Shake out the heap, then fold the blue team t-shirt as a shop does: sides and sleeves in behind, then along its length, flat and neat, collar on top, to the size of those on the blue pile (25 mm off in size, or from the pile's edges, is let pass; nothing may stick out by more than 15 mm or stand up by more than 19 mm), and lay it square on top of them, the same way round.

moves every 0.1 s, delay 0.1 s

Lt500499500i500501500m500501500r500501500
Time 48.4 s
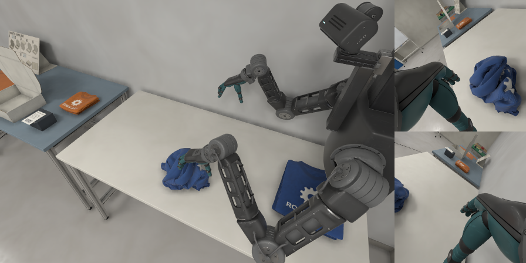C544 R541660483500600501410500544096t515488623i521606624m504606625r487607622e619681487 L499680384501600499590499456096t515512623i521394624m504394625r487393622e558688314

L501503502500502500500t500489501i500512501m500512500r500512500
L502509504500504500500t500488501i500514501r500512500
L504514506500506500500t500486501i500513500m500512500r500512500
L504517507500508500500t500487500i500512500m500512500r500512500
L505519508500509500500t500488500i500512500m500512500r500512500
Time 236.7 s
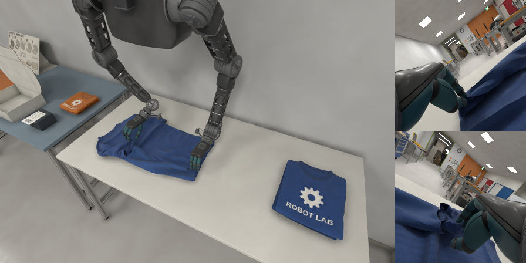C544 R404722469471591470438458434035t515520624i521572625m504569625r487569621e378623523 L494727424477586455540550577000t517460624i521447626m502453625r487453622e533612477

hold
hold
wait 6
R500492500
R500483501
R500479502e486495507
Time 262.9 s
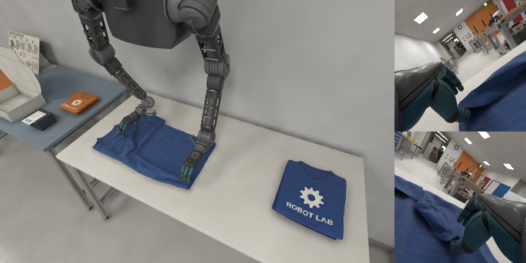C544 R394726483470591471435458437041t515519624i521575625m504574625r487575622e374621527 L486725408478588459541547578041t515481624i521425625m504425625r488425622e521614482

Le516499491
L501500499e519499489
L500500500500500501500e518500488
L499500500e518500487
L499500500e517499486
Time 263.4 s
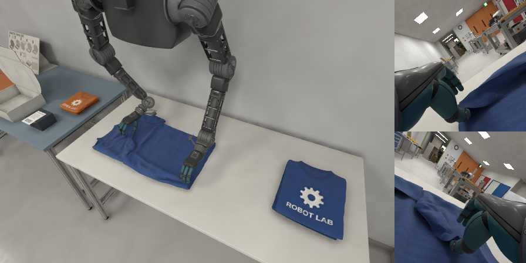C544 R394726483470591471435458437041t515519624i521575625m504574625r487575622e374621527 L486725408478588459541547578041t515481624i521425625m504425625r488425622e528614478

Le516499485
L499500500e515499484
Le515499483
Le514499481
L499500500e513499480
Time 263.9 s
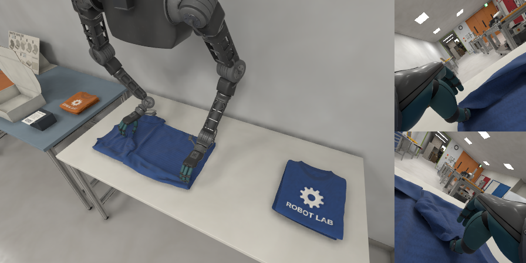C544 R394726483470591471435458437041t515519624i521575625m504574625r487575622e374621527 L485725408478588458541547578041t515481624i521425625m504425625r488425622e537614470

Le512500479
Le512500478
L499500500e510500477
Le508500476
L499500501e507500475
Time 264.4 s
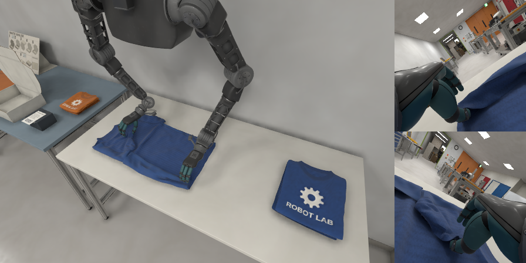C544 R394726483470591471435458437041t515519624i521575625m504574625r487575622e374621527 L486725408478588458541547578041t515481624i521425625m504425625r488425622e543614458

Le506500475
Le504500475
R500495501 L501494503e508496481
R502485504 L504483508e517488493
R504478506 L505474512
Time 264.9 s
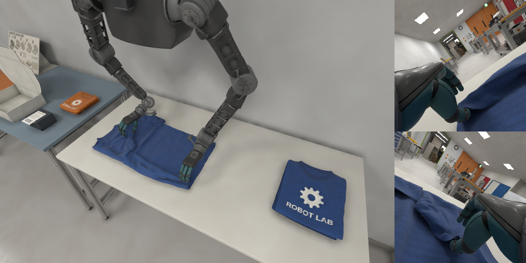C544 R393725483470591471435458437041t515519624i521575625m504574625r487575622e372620528 L486723408478588458541547578041t515481624i521425625m504425625r488425622e549612446

R505476507 L506472513
R504479506500499500500 L506477512501500500500
R506485508502497498500 L506485513504500499500
R508489510504495497500 L508491517506500497500
R509489512506493496500e483491505 L509492519507500496500
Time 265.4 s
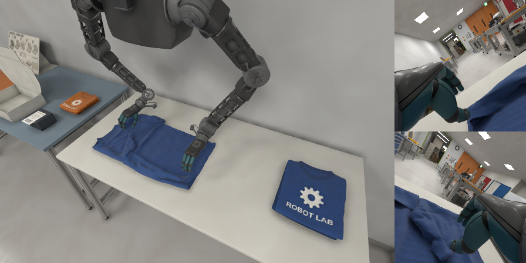C544 R397714487472592472436461434041t515519624i521575625m504574625r487575622e365615534 L489712416480590462542543580041t515481624i521425625m504425625r488425622e559603448

R511487514507492495500 L511492523508500496500
R511486515507492494500 L512491525509501495500
R513485517507492494500 L513490527510501495500
R513485517507491494500 L514490527510500495500e513482498
R512486516507491494500 L513490525509500495500e511484497
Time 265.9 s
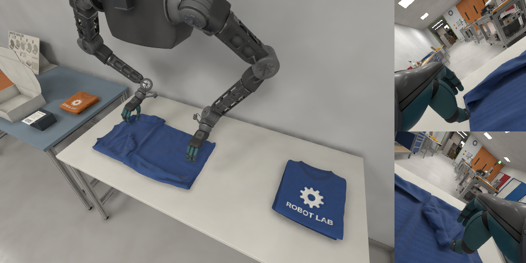C544 R402708495483597480443474422041t515519624i521575625m504574625r487575622e357610537 L495708428487596475545528585041t515481624i521425625m504425625r488425622e565596449

R511487514507492494500 L511491524509500495500
R511488513506493495500 L510493521508500496500
R509490511505494496500 L508494518506500497500
R506493507504496497500 L506495512504500498500
R502497503
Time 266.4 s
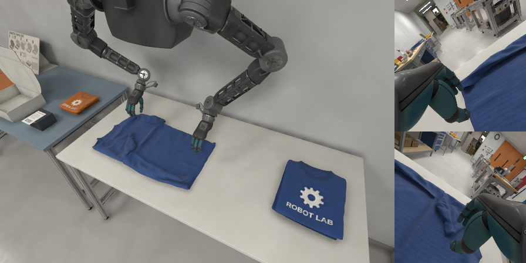C544 R409701503495600491453490412041t515519624i521575625m504574625r487575622e350604540 L502704441495599491546510588041t515481624i521425625m504425625r488425622e570587449

L501500501501500499500
hold
R500500500
L500500499
hold
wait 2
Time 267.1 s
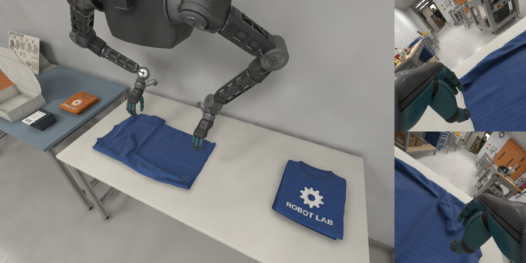C544 R409701503496600492454492412041t515519624i521575625m504574625r487575622e349604540 L502703442496600492546509588041t515481624i521425625m504425625r488425622e570587449

L500500499
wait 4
L498499502500500502500
L495499504501501504500
L491499507502503505500
L487498510503504507500
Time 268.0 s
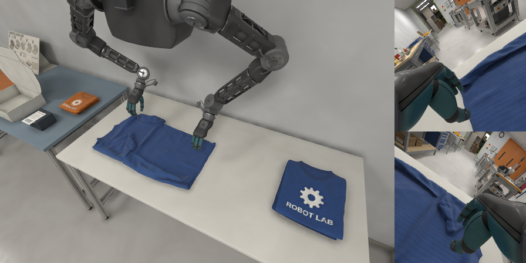C544 R409701503496600492454492412041t515519624i521575625m504574625r487575622e349604540 L501703443492599493547510588041t515481624i521425625m504425625r488425622e570587448

L483497514505504509500
L481496518506505511500
L479495522507507512500e499502500
L478494527510508513500e499502501
L478493533512510513500e499502500
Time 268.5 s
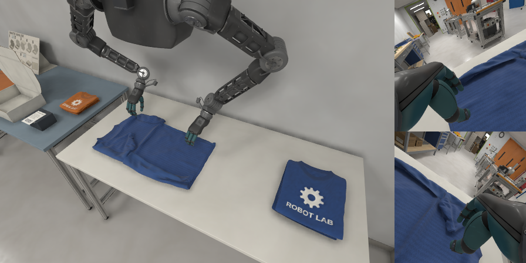C544 R409701503496600492454492412041t515519624i521575625m504574625r487575622e349604540 L490701452474596505554510584041t515481624i521425625m504425625r488425622e570588448

L480493538514511513500e499503498
L484493543516512511500e498503498
L489493547517513509500e498503498
L494494551518515506500e498503498
L500495554520516503500e498504497
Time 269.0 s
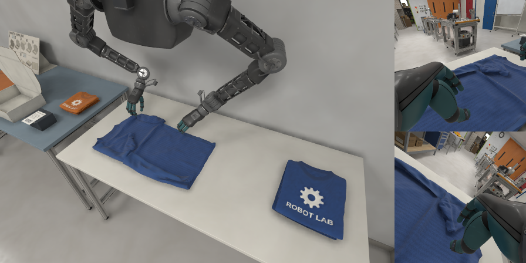C544 R409701503496600492454492412041t515519624i521575625m504574625r487575622e349604540 L481697473460585534567502574041t515481624i521425625m504425625r488425622e569589447

L508496554520516499500e498503497
L517499554519516495500e498503497
L524502551518516491500e498504497
L530505545515516487500
L536508539511515483500e497504496
